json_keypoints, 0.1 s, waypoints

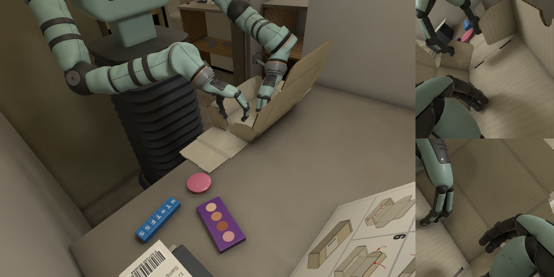R 520 -23 910, 19 7 -98, 93 31 20, 47, tips 12 9 104, 18 69 106, 4 68 105. L 519 106 854, 0 -1 -100, -38 93 -1, 60, tips 13 -2 104, 18 -75 105, 3 -74 105. Base. Camera 912 -399 1286, -63 44 -63, 65 75 -12
{"right": {"points": [496.5, -31.0, 1027.1, 488.6, -33.3, 902.8, 550.7, -12.6, 916.5], "thumb": [12.4, 9.1, 104.3], "index": [18.2, 69.0, 105.5], "middle": [3.6, 68.3, 105.4]}, "left": {"points": [518.8, 107.0, 974.1, 503.8, 143.4, 853.9, 534.1, 68.9, 854.4], "thumb": [12.6, -1.6, 104.2], "index": [17.8, -74.9, 105.2], "middle": [3.1, -74.4, 104.5]}, "base": [0.0, 0.0, 0.000]}

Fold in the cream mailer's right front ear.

{"right": {"points": [502.5, -30.4, 1026.2, 495.0, -32.6, 902.0, 556.4, -12.2, 915.5], "thumb": [12.1, 9.7, 103.9], "index": [18.3, 68.8, 105.5], "middle": [3.6, 68.6, 106.0]}, "left": {"points": [523.0, 107.9, 962.9, 507.3, 145.1, 842.9, 537.9, 70.4, 842.9], "thumb": [13.0, -3.2, 104.5], "index": [17.8, -75.0, 105.4], "middle": [3.2, -76.1, 105.1]}, "base": [-4.0, 0.2, 0.000]}
